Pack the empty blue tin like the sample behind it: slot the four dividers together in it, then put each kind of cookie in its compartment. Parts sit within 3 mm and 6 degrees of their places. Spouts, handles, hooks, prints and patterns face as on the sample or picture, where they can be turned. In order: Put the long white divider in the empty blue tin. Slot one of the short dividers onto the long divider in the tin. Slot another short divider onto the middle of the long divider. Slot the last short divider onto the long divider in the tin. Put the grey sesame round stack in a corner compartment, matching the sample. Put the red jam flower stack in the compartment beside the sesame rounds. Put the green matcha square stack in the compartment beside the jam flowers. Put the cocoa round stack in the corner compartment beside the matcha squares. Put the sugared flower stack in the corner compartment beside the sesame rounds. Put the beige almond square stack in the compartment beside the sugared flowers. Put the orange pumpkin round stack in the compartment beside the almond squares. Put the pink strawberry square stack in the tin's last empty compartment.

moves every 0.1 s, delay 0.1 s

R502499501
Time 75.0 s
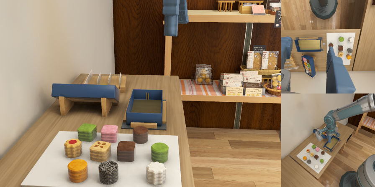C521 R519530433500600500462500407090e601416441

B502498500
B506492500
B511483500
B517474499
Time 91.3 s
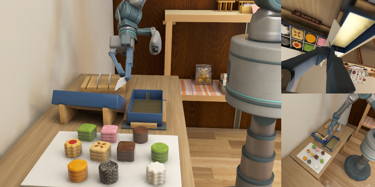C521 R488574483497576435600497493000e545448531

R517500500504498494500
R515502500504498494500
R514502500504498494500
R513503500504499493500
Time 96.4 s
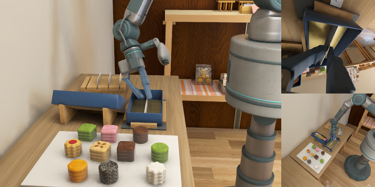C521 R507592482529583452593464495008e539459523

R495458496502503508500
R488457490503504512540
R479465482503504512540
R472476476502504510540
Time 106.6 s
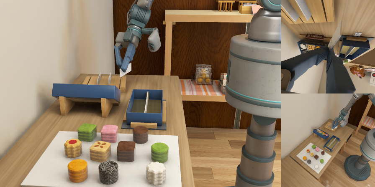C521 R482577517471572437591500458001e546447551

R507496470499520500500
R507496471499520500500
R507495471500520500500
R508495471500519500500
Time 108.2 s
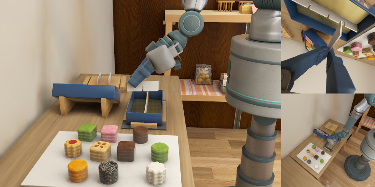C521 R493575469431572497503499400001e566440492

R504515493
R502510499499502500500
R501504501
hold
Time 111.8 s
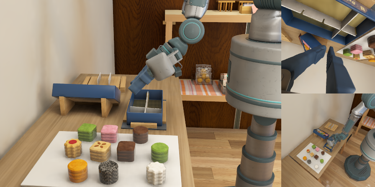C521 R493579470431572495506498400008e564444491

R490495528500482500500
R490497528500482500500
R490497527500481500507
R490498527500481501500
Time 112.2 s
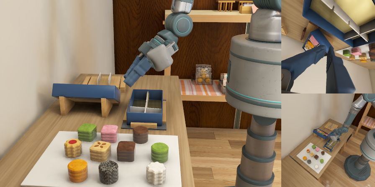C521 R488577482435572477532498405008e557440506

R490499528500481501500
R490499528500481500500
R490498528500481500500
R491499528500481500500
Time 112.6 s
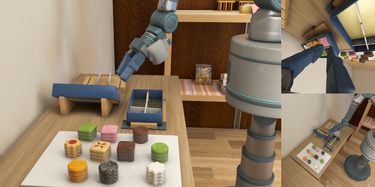C521 R483577493443572460557499418015e551441523

R491499528500481500500
R491499528500481500500
R491498528500481500500
R492499528501481500500
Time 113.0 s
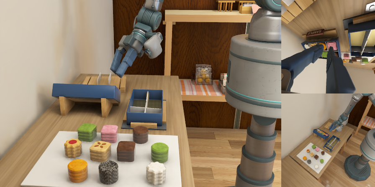C521 R479577505456572446577499436015e547444539

R492499529501481501500
R492499529500481501500
R492499529500481500500
R492500528501482500500
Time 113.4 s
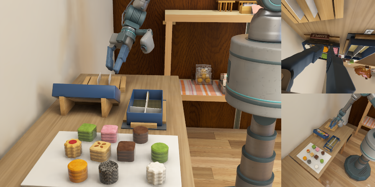C521 R474577518472571436592500460015e544450551

R492501527501483500500
R493502526500484500500
R493503525500485500500
R493505523500485501500
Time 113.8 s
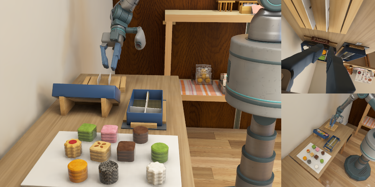C521 R471578528487572432598499481015e540459559

R494507521500487501500
R497508515500491500500
R499508508500495500500
R501505503
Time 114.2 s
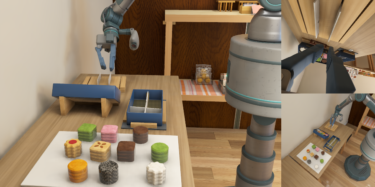C521 R468582537501572430600499501015e536469564

R501501501
R501499500
hold
hold
hold
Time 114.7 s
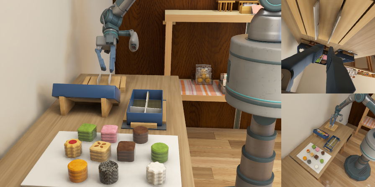C521 R468583537501572430600500502015e535472564

R501504500
R500510500
R500516500
R499518500
R500517500
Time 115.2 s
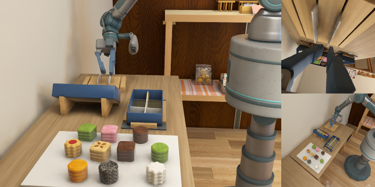C521 R468587537501572430600500502015e534475565

R500512500
R501506500
hold
hold
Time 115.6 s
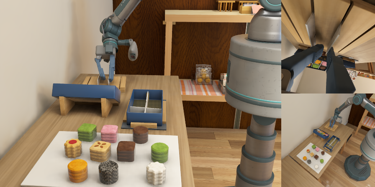C521 R467593537501572430600500502015e533480565

R501498501500500501485
hold
hold
hold
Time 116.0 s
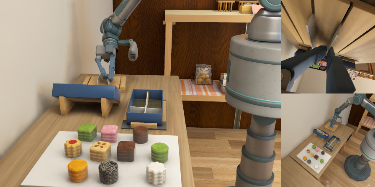C521 R467593538501572430600501501005e533480565

hold
hold
R502495500
R502489500
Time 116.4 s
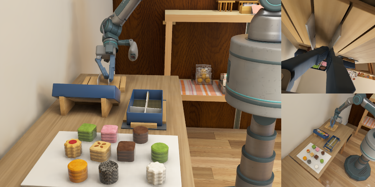C521 R467593538501572430600501502001e533480565

R502481498500501500500
R503473494500504500500
R506471488500508499500
R509476483500512499500
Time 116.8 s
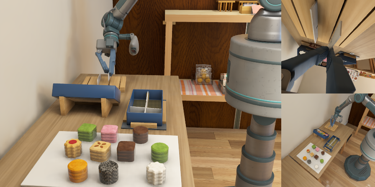C521 R468585536498572431600501497001e535473564

R510484480500514500500
R510489479500516500500
R511492478499517500500
R512493477499518500500
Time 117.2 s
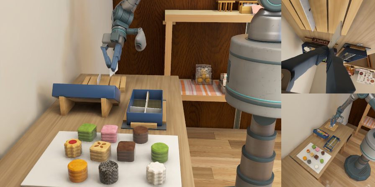C521 R472579527483572433597500475001e540459559

R513495475500519500500
R513496475500519500500
R513497475500519500500
R512497476500519499500
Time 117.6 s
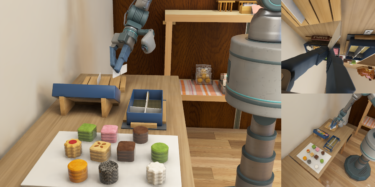C521 R476577517465572440586500449001e545449551

R513497476500520500500
R513497476499520500500
R513497476499520500500
R512496477500519500500
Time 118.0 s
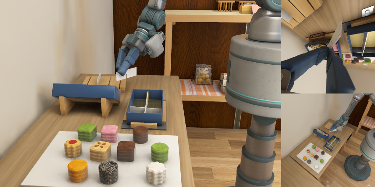C521 R481577506450572452568499427001e549442540

R513497477500519500500
R513497477500520500500
R513497477500520500500
R514497477500520500500
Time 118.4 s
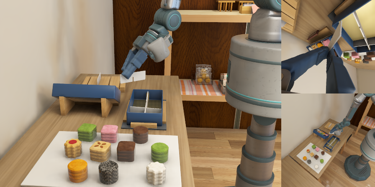C521 R486576496439572468545499411001e553439525

R513498479499520501500
R513499481499518501500
R512500482500516500500
R511500483500516500500
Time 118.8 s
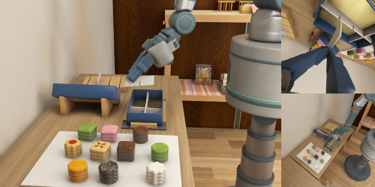C521 R491576487432572485519498402001e558438509

R510503484500515500500
R511507485500514500500
R509509487500511500500
R506510492500507500500
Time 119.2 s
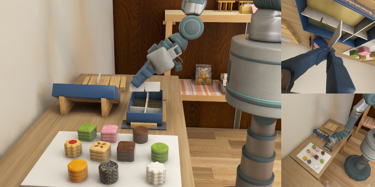C521 R495578480431572499500498400001e563441497

R504508497500504500500
R502504500
hold
hold
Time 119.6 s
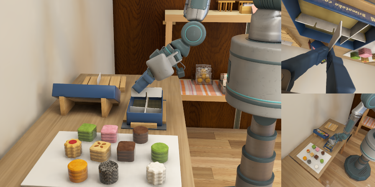C521 R496582478431572504493499400001e563444491

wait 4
R501503500
R502507500499500501500
R502510501
R501510501
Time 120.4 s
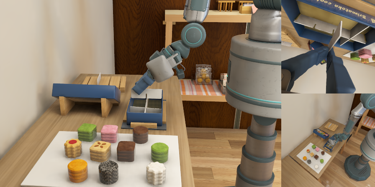C521 R496583478431572504493498400001e561446491

R501512501
R501512500
R501511500
R501510501
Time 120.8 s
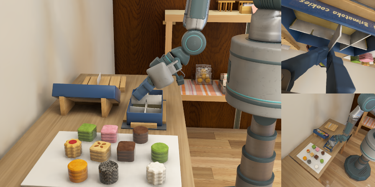C521 R496589478430572503493498400001e559450489

R501506501
hold
hold
hold
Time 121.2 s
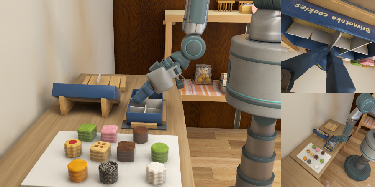C521 R496592478430572503493498400001e557453488

R502502500
R502506500
R501508500
R501507500500500500510
R501504500
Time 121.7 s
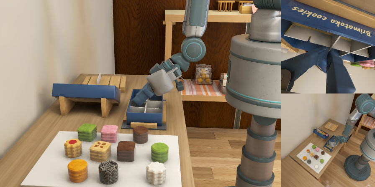C521 R496593478430572503493498400001e556455487

R501500500500500500506
R501493500
R502486500
R502476500
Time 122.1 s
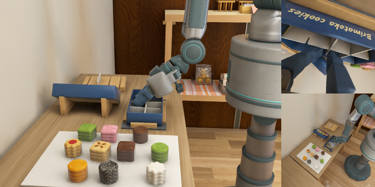C521 R496595477431572503493498400010e556455487

R501468501500499500500
R498468504500496500500
R494474509500493500500
R489482515500489500500
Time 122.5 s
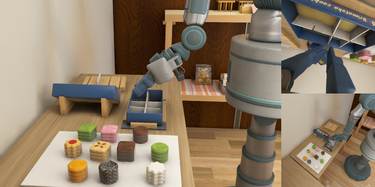C521 R496585477430572502494498400007e561445492

R486488520500485500500
R485492522500482500500
R485494523500481500500
R485496523500481500500
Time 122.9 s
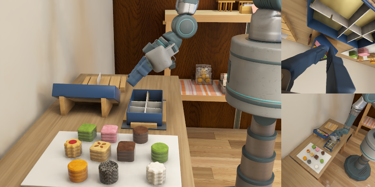C521 R490578485432572488516498401007e558440505

R486497522500482501508
R486498522500482501500
R486498522500481500500
R485499523500481500500
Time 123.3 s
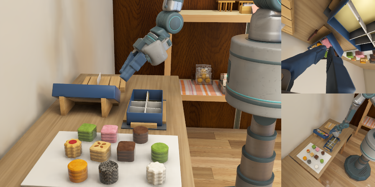C521 R483577495437572470542499409010e552440521

R486499523500481500500
R486499523500481500500
R486499523500481500500
R487499523500481500500
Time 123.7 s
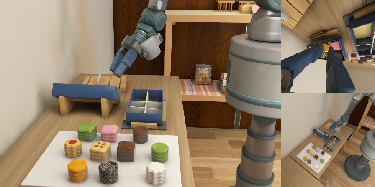C521 R476577505448572454565499424015e548443536

R487499523500481501500
R487499523501481501500
R487499524501481500500
R487499524500481500500
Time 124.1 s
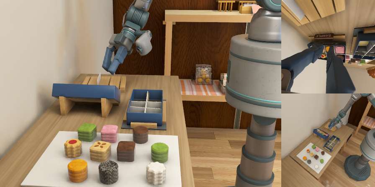C521 R470577515462572441583499445015e544449548

R487499524500481501500
R488500523500482501500
R488501522500483501500
R489502521500484500500
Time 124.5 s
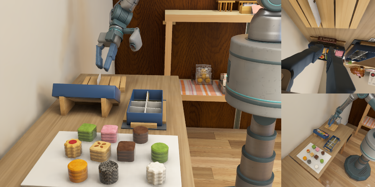C521 R465577524477572434594500467015e539459556

R489503521501485500500
R490505519501486501500
R491507517500487501500
R494508512500491500500
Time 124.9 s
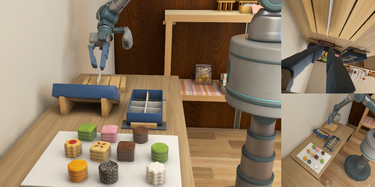C521 R459579534495572431600500492015e534472562

R497508507500496500500
R500504502500499501500
R501501501
R501499500500500500500
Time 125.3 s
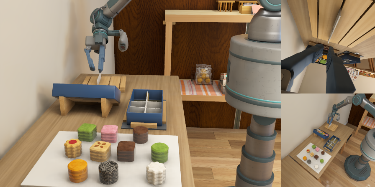C521 R457583537501572431600500501015e532481564

hold
hold
hold
R501504500
